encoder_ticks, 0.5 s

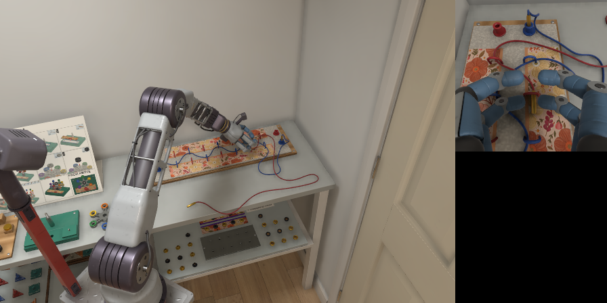R joints -14 51 84 112 -41 21, 1046 31 57, 49 -50 -71, -70 -71 1, 16, tips 18 -16 131, 18 16 130, -18 16 130, -18 -16 130. Torso joints 376. Camera -12 -548 1082, 62 41 -66, 51 -86 -5
1888,2624,3009,3324,1583,2285,16,18,-16,131,18,16,130,-18,16,130,-18,-16,130,376

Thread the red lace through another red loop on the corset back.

1890,2642,3016,3297,1592,2319,4,18,-10,131,18,9,131,-18,9,130,-18,-10,130,376
